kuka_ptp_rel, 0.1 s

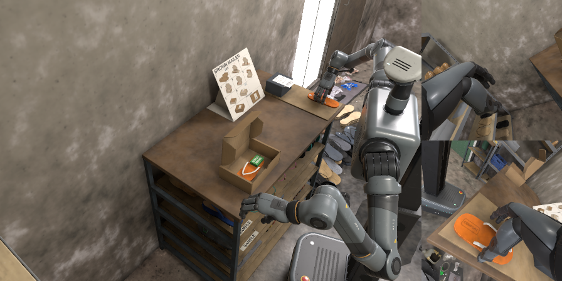R joints -7 101 -57 61 -7 75 35, 271 -636 40, 1 0 -100, 32 95 0, 87, tips 16 -5 124, 28 98 125, 6 99 125, -17 99 121. L joints -18 42 58 138 76 -80 -2, 397 481 334, 42 -4 -91, -90 8 -42, 46, tips 17 -16 124, 26 -78 125, 6 -78 125, -15 -78 121. Torso joints 715. Base. Camera 296 1144 1249, 26 -69 -68, -94 -35 0

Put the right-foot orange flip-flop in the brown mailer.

R: PTP_REL {A1 0.28, A2 -0.79, A3 -0.08, A4 -0.52, A5 -0.43, A6 -0.17, A7 -0.01}
R: GRIP(87.0)
L: GRIP(46.2)
